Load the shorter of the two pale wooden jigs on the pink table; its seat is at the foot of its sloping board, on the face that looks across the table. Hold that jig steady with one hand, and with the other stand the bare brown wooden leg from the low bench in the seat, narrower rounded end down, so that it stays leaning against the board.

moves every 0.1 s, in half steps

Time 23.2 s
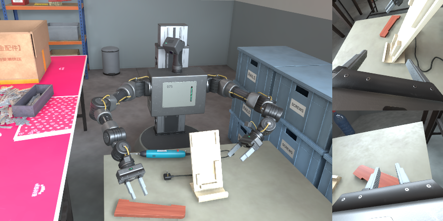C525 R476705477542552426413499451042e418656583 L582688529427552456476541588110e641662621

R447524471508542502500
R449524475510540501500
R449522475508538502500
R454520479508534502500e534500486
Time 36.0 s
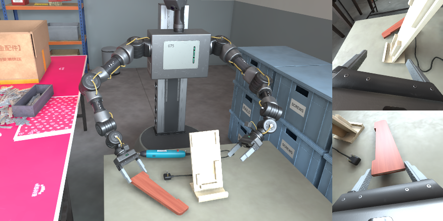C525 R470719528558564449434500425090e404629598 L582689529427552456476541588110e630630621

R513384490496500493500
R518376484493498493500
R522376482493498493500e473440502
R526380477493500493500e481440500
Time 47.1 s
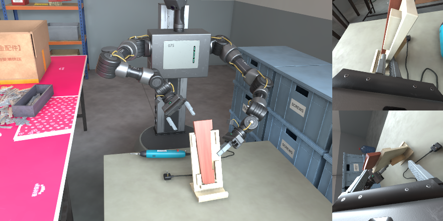C525 R524660559550552431435575508110e430600579 L563690537427552456476541588011e633636626

R480520503511514460500
R484518501511514460500
R487518498509514461500
R491520496509514461500
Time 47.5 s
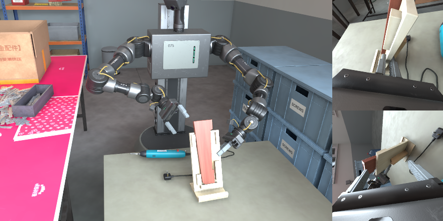C525 R520665559555544429456588521110e415623589 L563690537427552456476541588011e633636626

R494522494509516461500
R497522495511516460500
R502522496511516460500e509568530
R506522494511518460500e516562526
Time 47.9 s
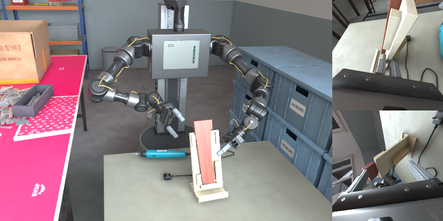C525 R519669558558536426483593531110e414637596 L563690537427552456476541588011e633636626

R510522494512518462500
R509522492513518464500
R514522492513518464500
R515524491513520464500
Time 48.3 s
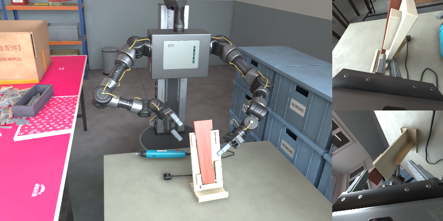C525 R521673557557529423506592539110e418648600 L563690537427552456476541588011e633636626

R520524490514520466500
R520524487514520466500
R524522485514520466500e546538514
R527524486516520464500e551538513
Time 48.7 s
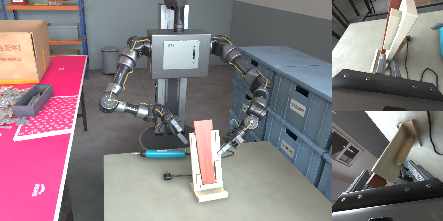C525 R524678555552523418532583545110e426657604 L563690537427553456476541588011e633636626

R529524487517520466500e553538514
R529526487517520466500e554538519
R531526486517520466500e556536519
R532524487517520466500e556534519
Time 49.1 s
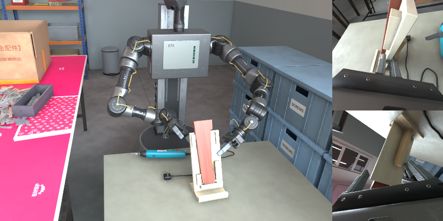C525 R531683551546521414559566547110e436664607 L563690537427553456476541588011e633636626

R532524487517520466500e558532521
R531524486517520466500e559530523
R529526487515520467500e557526524
R529526487515520467500
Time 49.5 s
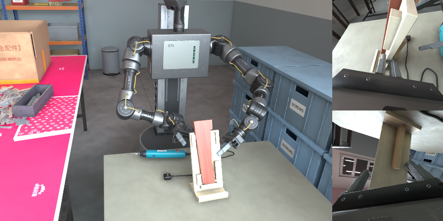C525 R537688548539521410578545544110e447670611 L563690537427553456476541588011e633636626

R530526488517520466500
R531524486517520466500
R528524488515518467500
R526522489513518471500
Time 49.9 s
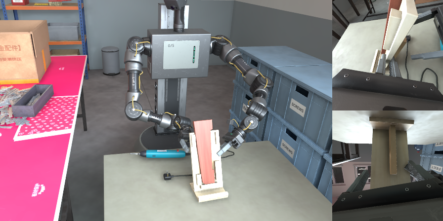C525 R543693546532523408591522536110e458674616 L563690537427553456476541588011e633636626

R523522491512516474500
R523516491511512477500
R517514494510510482500
R514512496508508486500
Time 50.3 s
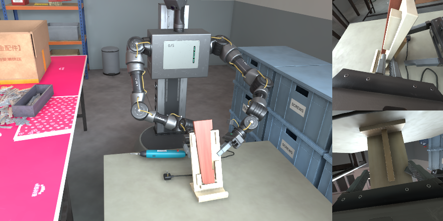C525 R547697544527525407596504529110e466676620 L563690537427553456476541588011e633636626

R508508498504506491500
hold
hold
hold
hold
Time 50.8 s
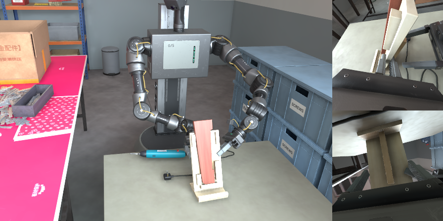C525 R548698543525525407596500526110e469676621 L563690537427553456476541588011e633636626

R500498500
R500496500
hold
hold
hold
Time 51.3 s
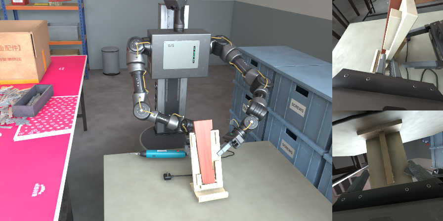C525 R548698543526525407596500526110e469676621 L563690537427553456476541588011e633636626

R505514481500500500460e505492490 L500498500500500500533
R510530463500500500460
R513542452500500500460
R513544457503500501460
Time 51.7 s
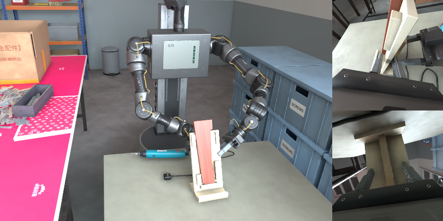C525 R549702538525525407597500526078e472674619 L563690537427552456476541588027e633636625

R511538460503500501471
R510534466
R508528471
R507522477
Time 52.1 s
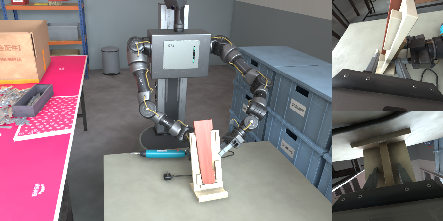C525 R551709530525526407597500526049e478673619 L563690537427553456476541588044e633636626

R504512488
hold
R500500500
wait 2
R500500500500500500460 L523484514
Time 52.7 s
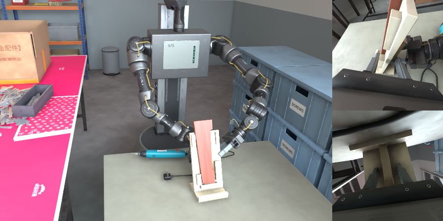C525 R552711529525526407597500526049e480672619 L563690537427553456476541588044e633636626

R500498500500500500460 L546468526
R501498502500500500460 L571458524
R501498502500500500465 L574464509
L572478484
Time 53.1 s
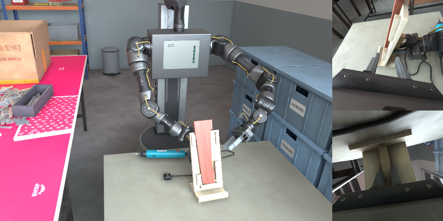C525 R552710529525526407597500526018e480672619 L574684541427553456476541588044e642632631

L563492466
L552498459
L541502463
L526500477e487480480
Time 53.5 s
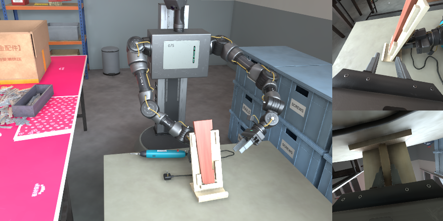C525 R552710529525526407597500526018e480672619 L585683533427552456476541588044e639627626

L511500491
hold
hold
hold
R500494500
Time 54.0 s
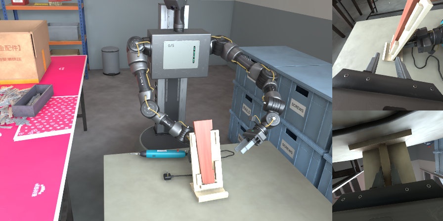C525 R552710529525526407597500526018e480672619 L586683533427553456476541588044e639625625

R500488500
R500480500
R500476500
R500476500
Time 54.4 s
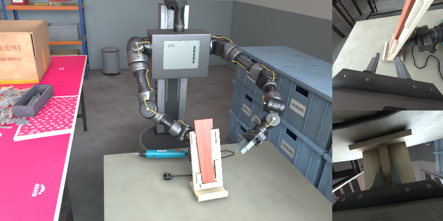C525 R552708529525528407597500526018e478672618 L586683533427553456476541588044e639625625

hold
R500488500
hold
hold
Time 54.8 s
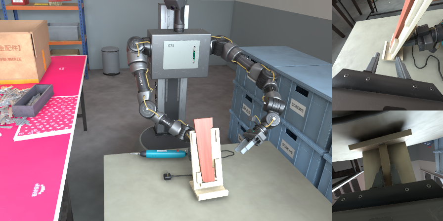C525 R552707529525527407597500526018e478672618 L586683533427553456476541588044e639625625

R500476500
R498458501e482494485
R491438501494500499500e470492478
R480430503494502499500 L498498501
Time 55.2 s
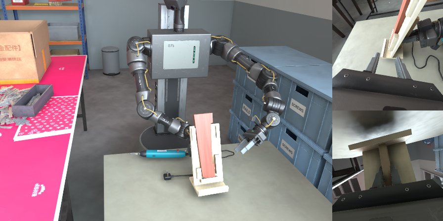C525 R551700529525527407597500526018e475671615 L586683533427553456476541588044e639625625

R454428502497506499500
R431428503497510499500
R408430503496514498500
R397432505496516498500e431494484
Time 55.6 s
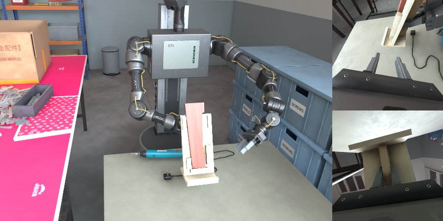C525 R537688530519527405598500519018e465671613 L586683532427553456476541588044e639625625

R390432504497516499500e430490482
R389432503497516499500e436488483
R389432503497518499500e448498499
R390432504497518499500e465514519
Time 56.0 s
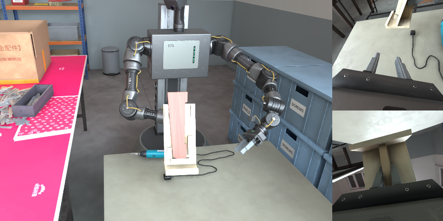C525 R516676531508527404600500508018e452669610 L586683532427553456476541588044e639625625

R389432507496520500500e480530540
R388434508496520500500e494538551
R386434509496522500500e510538555
R387434511497522499500e525536555
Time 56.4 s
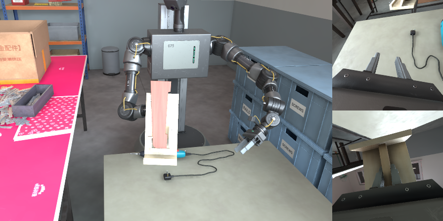C525 R498665532497527404600500497018e450675618 L586683532427553456476541588044e639625625

R386432514496524500500e544532553
R386434516496526500500e561528549
R384436518496528500500e578520543
R383436520496528500500e585506532
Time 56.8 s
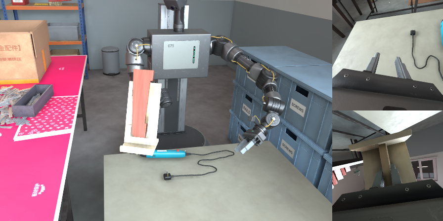C525 R476654535482527405598499481018e461681627 L586683532427553456476541588044e639626625

R384438522497530502500e590496517
R384438525497530502500e596484504
R383442528497532502500e598472491
R383444535497534502500e581464478
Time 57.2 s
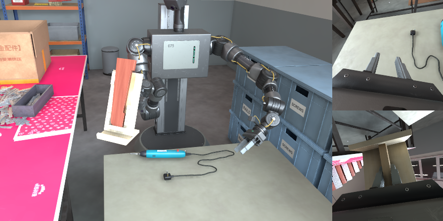C525 R452642540462527412592499460018e479678628 L586683532427553456476541588044e639625625

R380450541497538502500e553464467
R380456548497540502500e532464464
R382464552499542503500e517470463
R386468556498542504500e515472467
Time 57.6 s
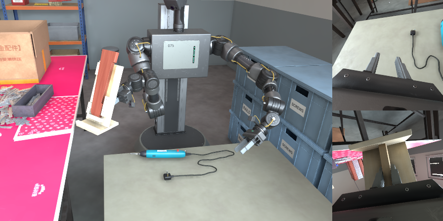C525 R432637547443527423580499440018e487671621 L586683532427553456476541588044e639625625

R390472561498542504500e508478471
R396478564498540504500e504482476
R402482563499540503500e508482479
R411488562499538503500e504486483
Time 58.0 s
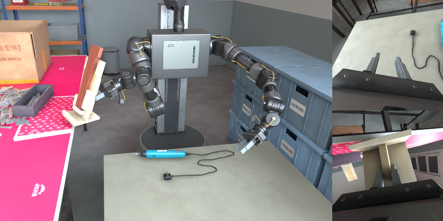C525 R409634560422527443559499419018e489667616 L586683532427553456476541588044e639625625

R421490558498536504500e508486486
R429492556499532506500e510486489
R435494552500530504500e502490487
R442494547500528504500e484498489
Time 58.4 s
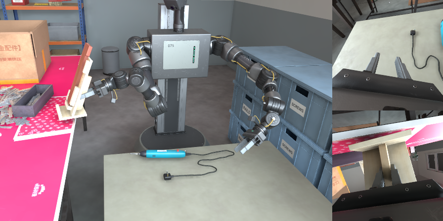C525 R396634570412527461540499408018e490663613 L586683533427553456476541588044e639625625

R448496541500524504500e471506492
R453496538500522504500e471508495
R461496536499520503500e472508493
R466496533499518503500e478506495
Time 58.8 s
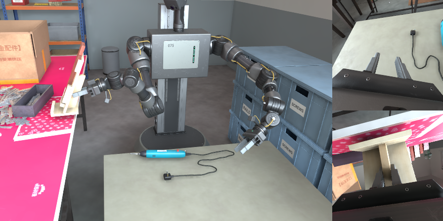C525 R387635578407527475526499403018e484664610 L586683533427553456476541588044e639625625

R472496527499514503500e488502496
R476494522499512503500e497498495
R486494516e501500497
Re503502501
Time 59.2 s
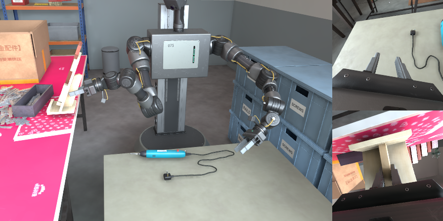C525 R383635581406527481520499402018e483663609 L586683533427553456476541588044e639625625

hold
R503494501500500504500
hold
hold
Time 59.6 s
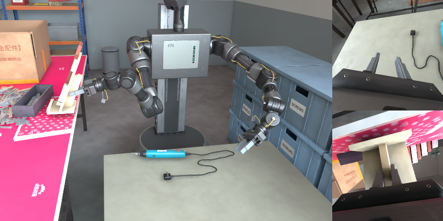C525 R383635581405526481520499402018e483664610 L586683533427553456476541588044e639625625

hold
hold
hold
R501492502502500503500
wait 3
R504496502
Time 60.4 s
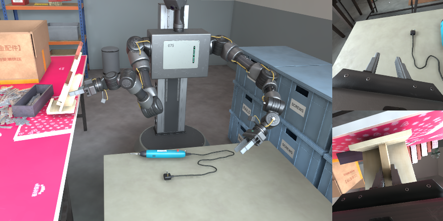C525 R383635581405526481520500402018e483664610 L586683533427553456476541588044e639625625

R504500502
R504504502
R504506502
R504506502
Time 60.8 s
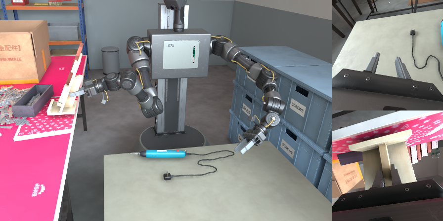C525 R383636581405526481520500402018e483665611 L586683533427553456476541588044e639625625

R504506502
R504506502
R504506502
R503504501
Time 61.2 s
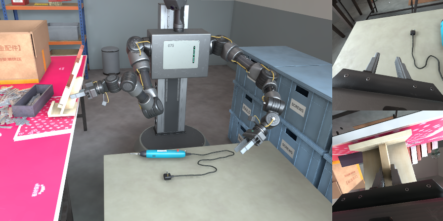C525 R383639581405526481520500402018e484667613 L586683533427553456476541588044e639625625

R503502501
R501500502
R501500502
R501498502
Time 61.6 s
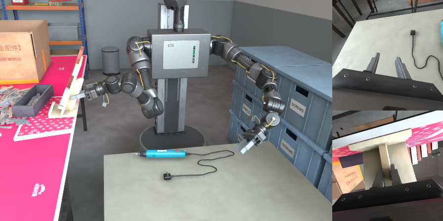C525 R383640581405526481520500402018e483667614 L586683533427553456476541588044e639625625

R501498502
R501500502
R501502502
R501504502
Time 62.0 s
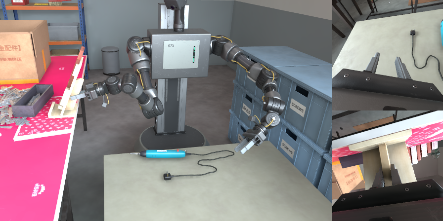C525 R384640581405525481520500402018e483668615 L586683533427553456476541588044e639625625

R501496502
hold
hold
hold
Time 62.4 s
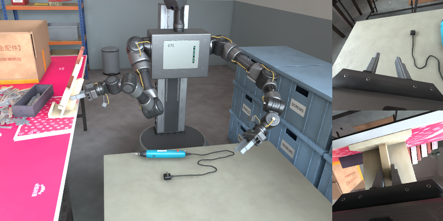C525 R384640581405525481520500402018e484668615 L586683533427553456476541588044e639625625

hold
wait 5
R501498502500500500540
R501498502500500500540
R501498502500500500540
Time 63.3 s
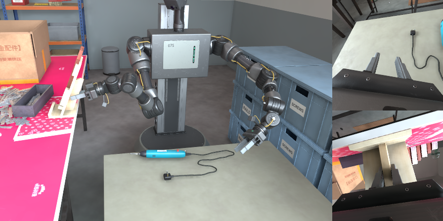C525 R384640582405526481520500402028e483668615 L586683533427553456476541588044e639625625

R501500502500500500540
R500502500500500500500
hold
hold
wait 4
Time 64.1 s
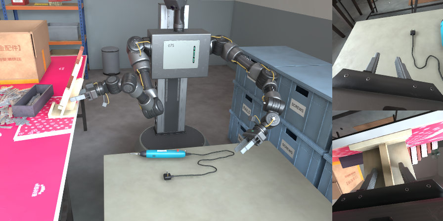C525 R384640582405526481520500402060e484668615 L586683533427553456476541588044e639625625

Re479510504
Re464518506
R506500501e469516507
R528498507
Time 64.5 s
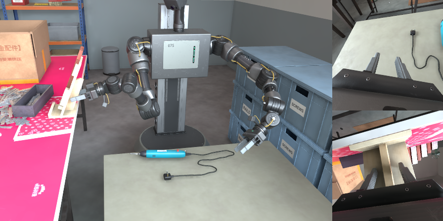C525 R384640582405525481520500402060e479670616 L586683533427553456476541588044e639625625

R552496508e538498516
R574494501500496500500e546500526
R580496486500490500500e528508527
R574498457500478500500e509512523
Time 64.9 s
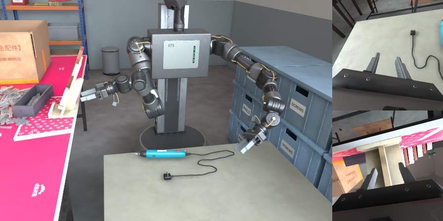C525 R398639581406526477524500403060e486670620 L586683533427553456476541588044e639625625

R566502431500470500500e499510514
R557502418500466500500e498506508
R550504422500468500500
R544502431500472500500
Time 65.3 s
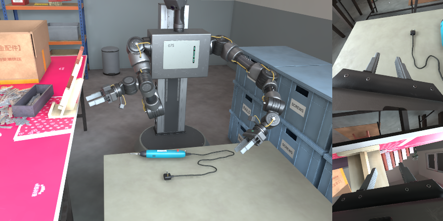C525 R409640566413525458543500410060e486672622 L586683533427553456476541588044e639625625

R538502439500476500500
R532502450500478500500
R524502462500484500500
R513502480500490500500
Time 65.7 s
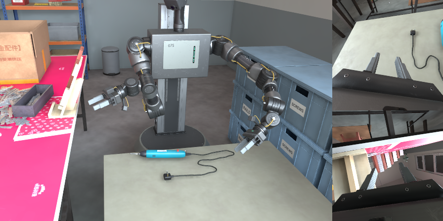C525 R414640557419526448554500416060e487672623 L586683533427553456476541588044e639625625

hold
hold
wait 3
R497500499
hold
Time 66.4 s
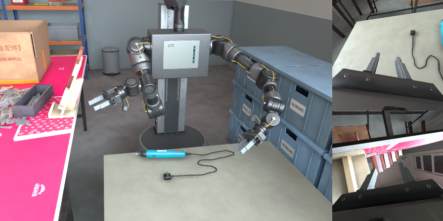C525 R415640557419525447555500417060e486672623 L586683533427553456476541588044e639625625

hold
hold
hold
hold
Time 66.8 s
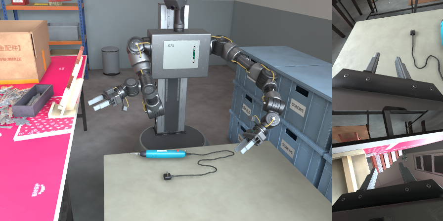C525 R414640557419525447555500416060e486672623 L586683533427553456476541588044e639625625

hold
hold
hold
hold
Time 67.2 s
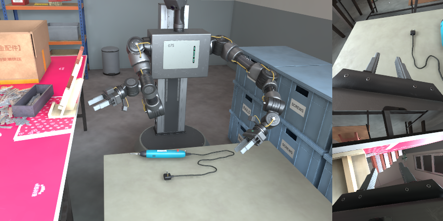C525 R414640557419525447555500416060e486672623 L586683533427553456476541588044e639625625

done
